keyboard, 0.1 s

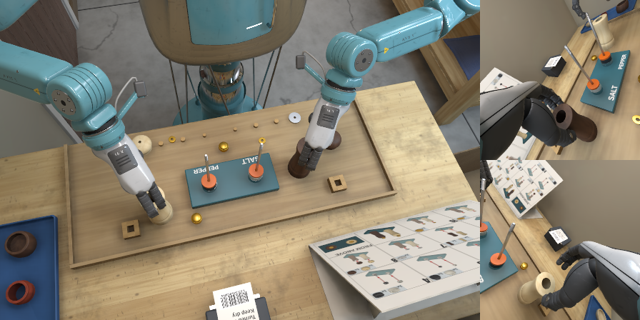R -152 644 226, 1 100 0, 51 0 -86, 64, tips 15 7 125, 24 87 126, 6 86 125. L 177 697 340, 0 100 0, 27 0 96, 49, tips 15 -14 125, 23 -79 126, 6 -77 125. Base. Camera 819, 3 91 41, 100 -4 0

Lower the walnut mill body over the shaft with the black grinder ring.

L> x8 thumb 0 -1 0 index 0 1 0 middle 0 2 0
